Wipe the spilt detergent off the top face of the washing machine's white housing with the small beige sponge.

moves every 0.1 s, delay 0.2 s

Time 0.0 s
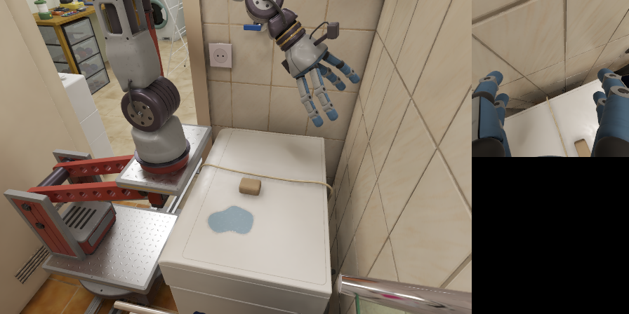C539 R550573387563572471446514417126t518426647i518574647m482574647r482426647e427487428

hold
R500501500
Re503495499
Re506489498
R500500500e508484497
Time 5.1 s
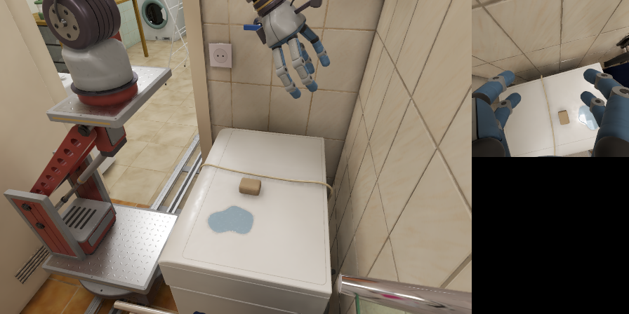C539 R532563389553583482458507410093t518444647i518552647m482552647r482448647e441439420

R473552505501494507500t500508500i500496500m500496500r500504500
R473552504501495507500t500508500i500496500m500496500r500504500
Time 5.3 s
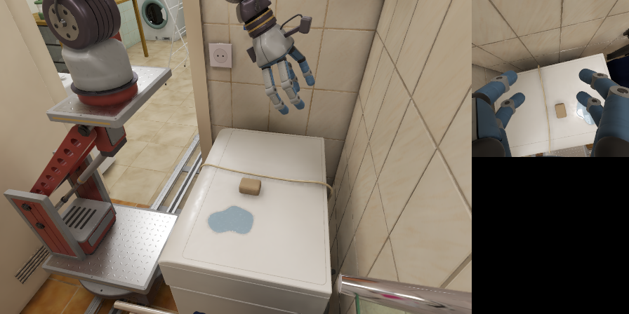C539 R527574390549586485461506408082t518448647i518546647m482546647r482454647e446441417

R474552504501495508500t500499499i500494499m500494499r500506499
R473550505500494508500t500509499i500480497m500480497r500520497
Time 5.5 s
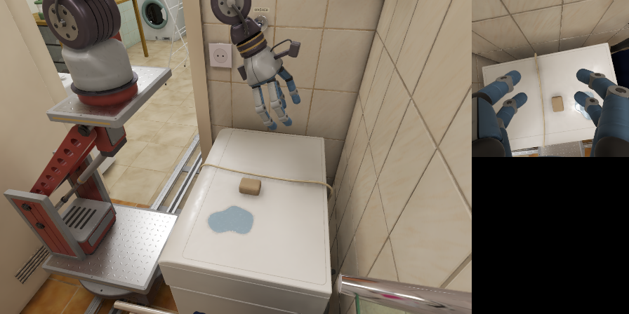C539 R521585391545589488465505407075t518453647i518544647m482544647r482456647e452445414

R471549505500494508500t500500499i500499500m500499500r500501500
R469545504500495507500t500503500i500504500m500504500r500496500
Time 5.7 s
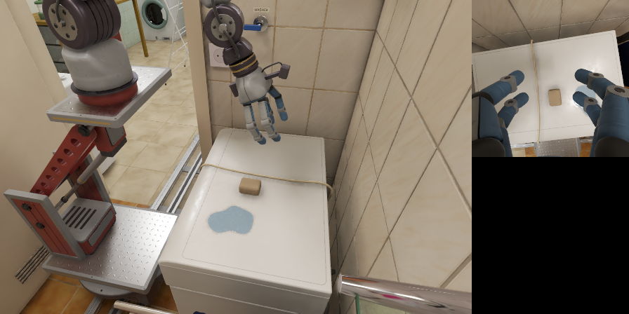C539 R515596392540591490468504405069t518456647i518541647m482541647r482459647e460450410

R468539505501497507500i500509501m500509501r500491501
R473527505500497506500
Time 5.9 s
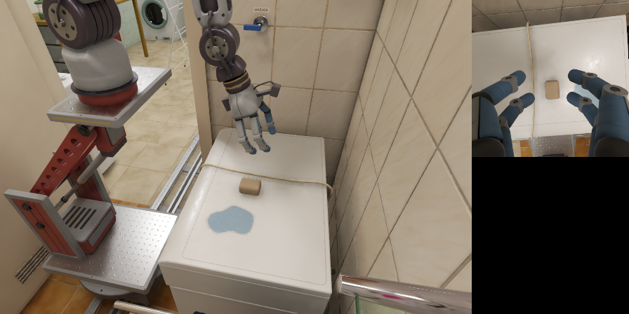C539 R507608393534594492473502404058t518459646i518533646m482533646r482467646e470458404

R481517503500498504500
R490508501500499502500i500501500m500501500r500499500
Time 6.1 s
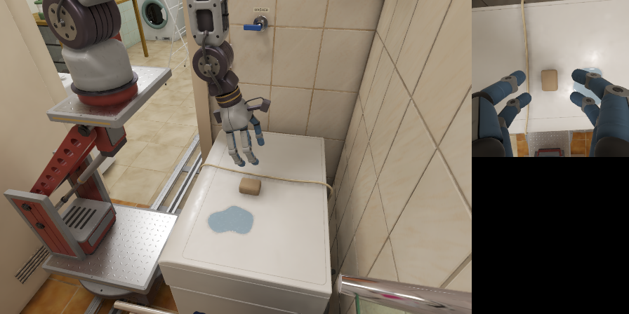C539 R502615394531595493475501403064t518459646i518539646m482539646r482461646e472461403

R496503500
hold
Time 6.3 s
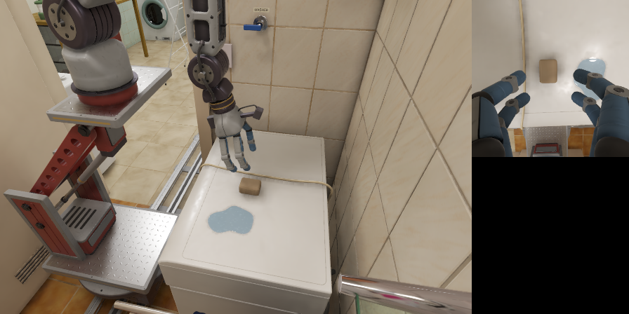C539 R497618395528596493477500403065t518459646i518540647m482540647r482460647e474464401

hold
R503508500
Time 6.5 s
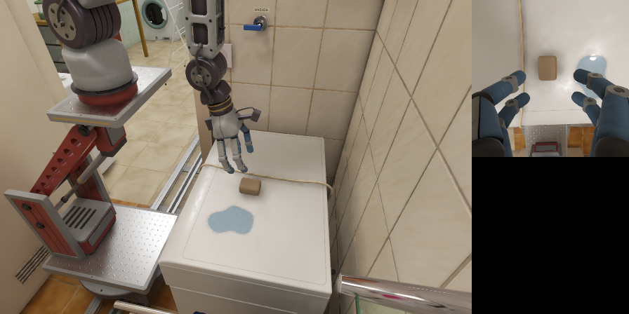C539 R496619395528596494477500403065t518459646i518540647m482540647r482460647e475465400

R505517501
R508528501500501500500
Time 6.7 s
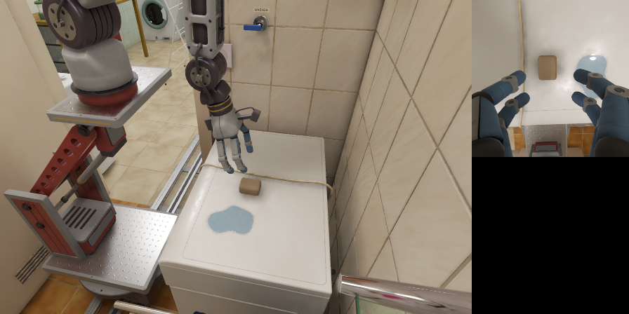C539 R496619395528596494477500403065t518459646i518540646m482540647r482460646e475465400

R509535501
R511538501
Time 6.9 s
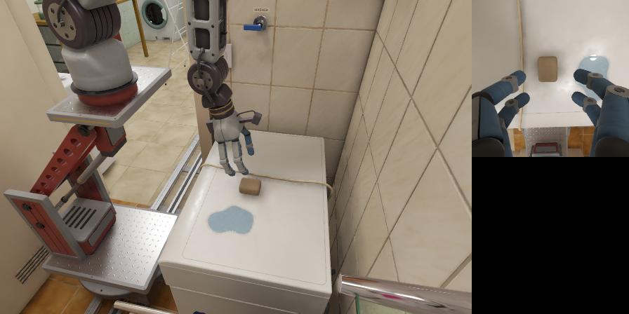C539 R498624395527596493477500403065t518459646i518540646m482540646r482460646e480471399

R510534500
R507525500
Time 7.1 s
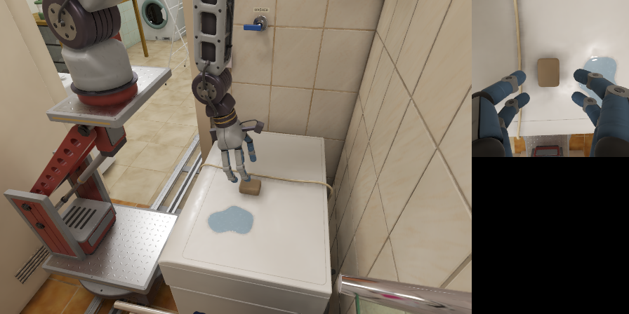C539 R499630395527596493476500403065t518459646i518540646m482540646r482460646e483475398

R504517499
R502508499
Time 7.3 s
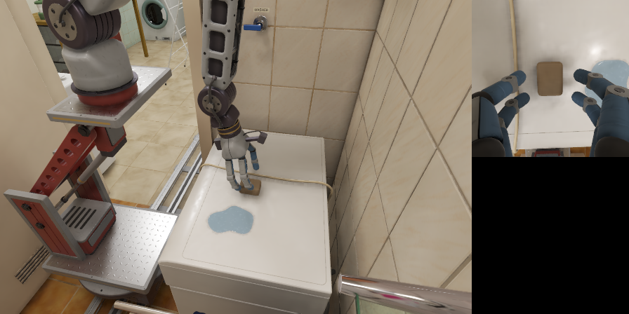C539 R502639395527596493476500403065t518459646i518540646m482540646r482460646e490485397

R501503499
hold
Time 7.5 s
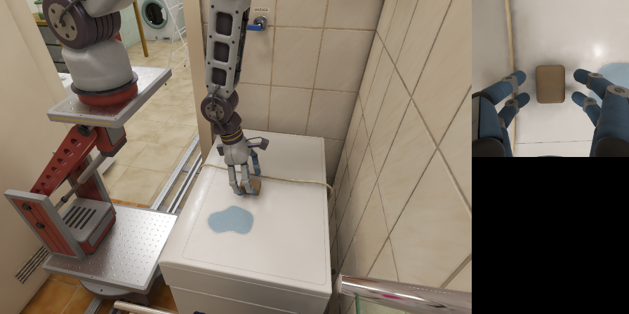C539 R503642395527596493476500403065t518459646i518540646m482540646r482460646e491487396

hold
Rt500518501i500489501m500489501r500511501
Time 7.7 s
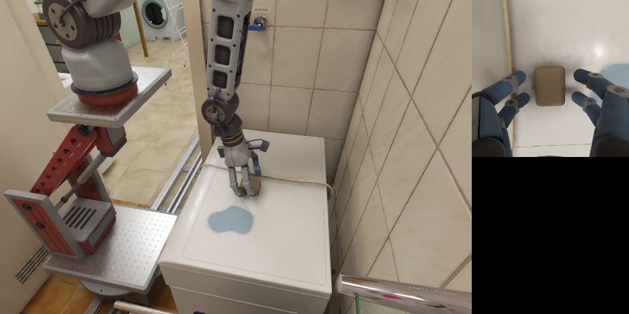C539 R503642395528596493476500403065t518459646i518540646m482540646r482460646e491487396

Rt500516501i500491501m500492502r500508502
Rt500516501i500491501m500492502r500508502
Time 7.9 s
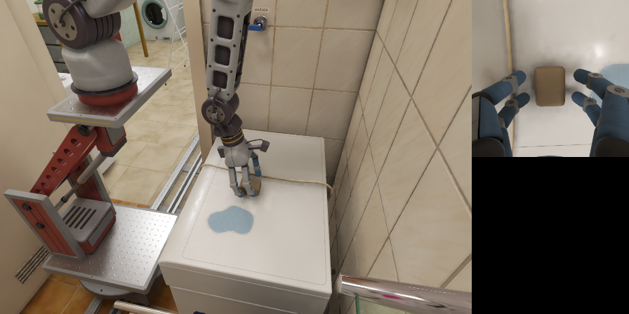C539 R503642395528596493476500403065t518460646i518540647m482540647r482460647e491487396

Rt500514499i500490500m500491501r500509501
Ri500490500m500490500r500510500
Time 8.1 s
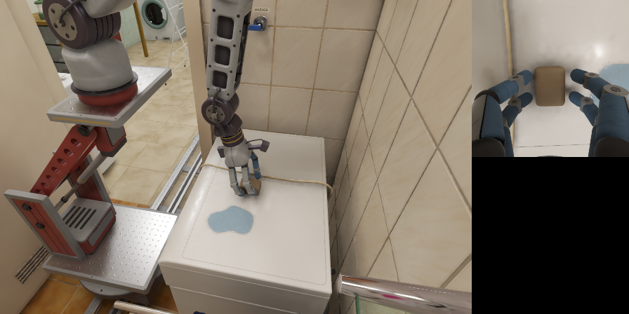C539 R503642395528596493476500403046t518472647i518534647m482534647r482466647e491487396

Ri500490500m500489499r500511499
Ri500490499m500489499r500511499
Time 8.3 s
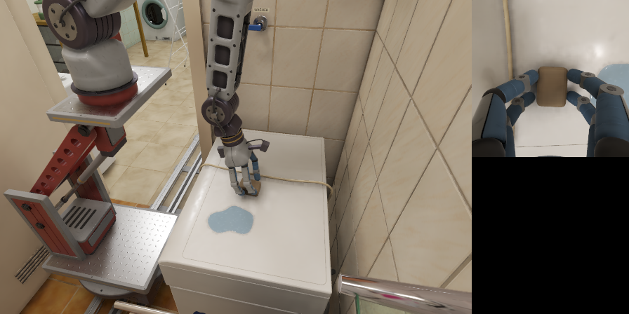C539 R503642395528596493476500403032t518481647i518528648m482529649r482471649e491487396

Ri500489499m500489499r500511499
Rm500489498r500511498
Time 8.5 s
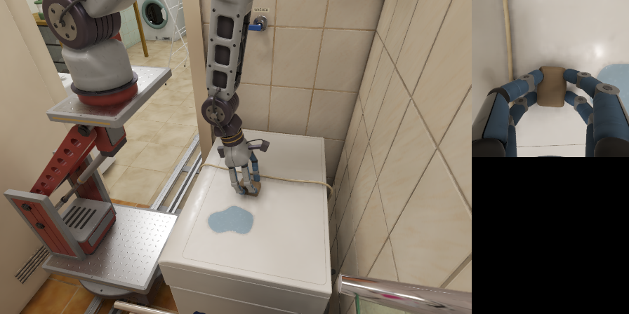C539 R503642395528596493476500403026t518483647i518525648m482526649r482474649e491487396

Rm500488498r500511498
hold
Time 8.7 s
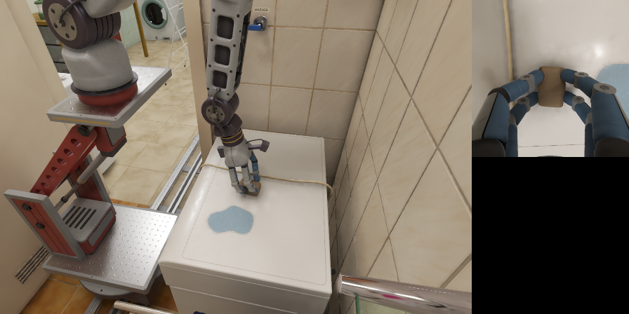C539 R503642395528596493476500403021t518483647i518520648m482522649r482478649e491487396

hold
hold
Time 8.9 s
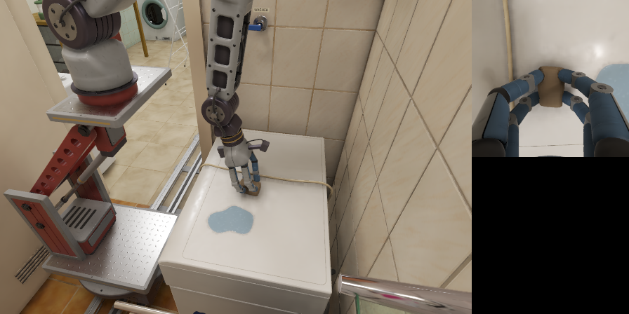C539 R503642395528596493476500403020t518483647i518519648m482520649r482480649e491487396

R499492499
R498484496
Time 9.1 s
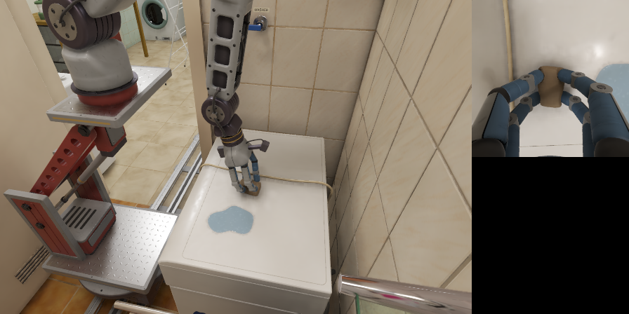C539 R503642395528596493476500403019t518483647i518518648m482519649r482481649e491487396

R493483485
R487489472
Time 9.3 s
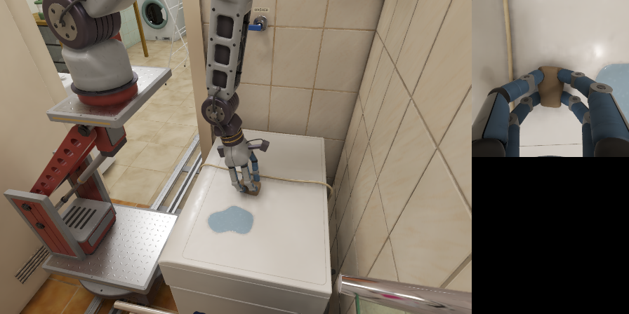C539 R503640394528596493476500403019t518483647i518518648m482518649r482481649e489484396

R482494461
R479499457
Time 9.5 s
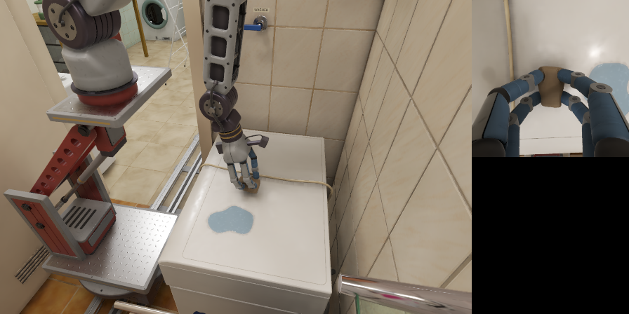C539 R502637392528596493476500403019t518483647i518518648m482518649r482481649e487482395

R482508463
R487515474
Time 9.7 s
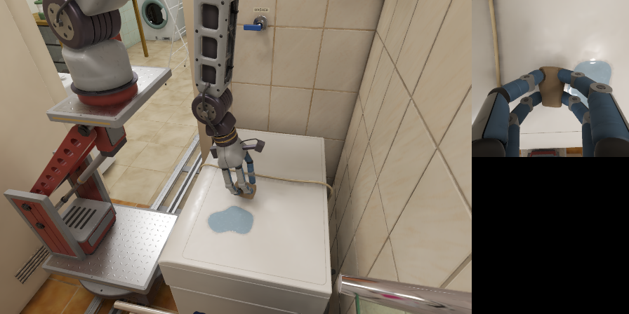C539 R498636384528596493476500403019t518483647i518518648m482518649r482481649e482481387

R494517486
R498515495
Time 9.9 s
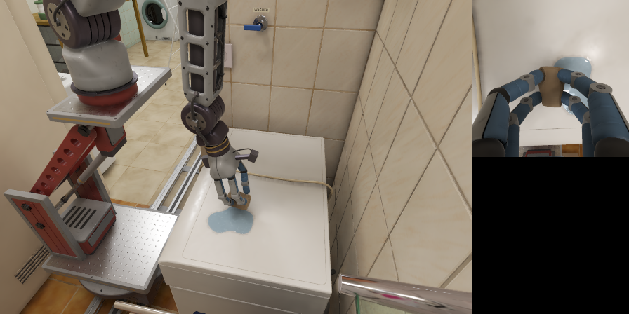C539 R494637376528596494476500403019t518483647i518518648m482518649r482481649e478482379

R500510500
hold
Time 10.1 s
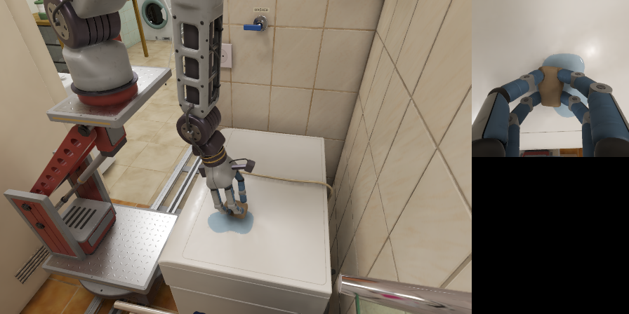C539 R492640372528596494476501403019t518483647i518518648m482518649r482481649e477486375

hold
R500501500
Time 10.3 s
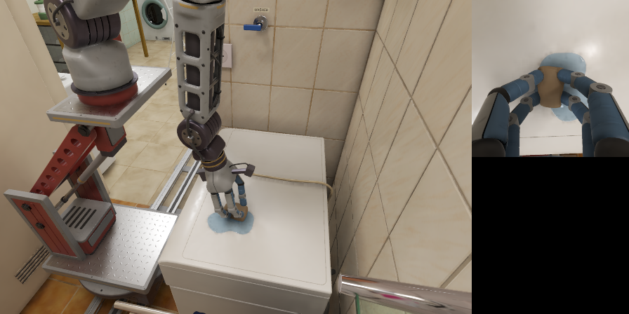C539 R492643372528596493476500403019t518483647i518518648m482518649r482481649e478488374

hold
hold
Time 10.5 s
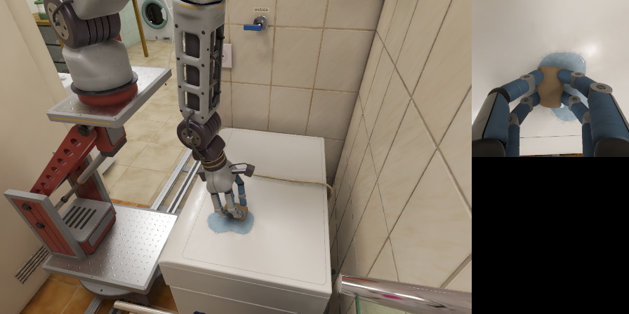C539 R492643372528596493476500403019t518483647i518518648m482518649r482481649e478488374

hold
hold
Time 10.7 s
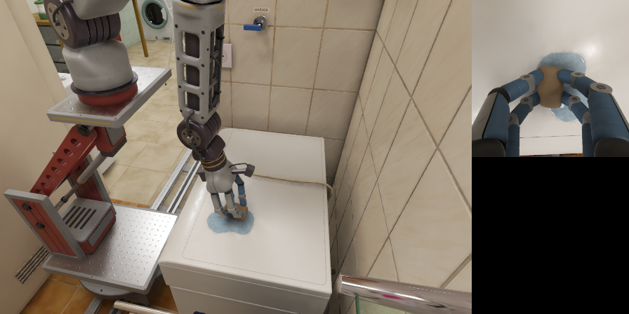C539 R492643372528596493476500403019t518483647i518518648m482518649r482481649e478488374

R495501500
R490501498
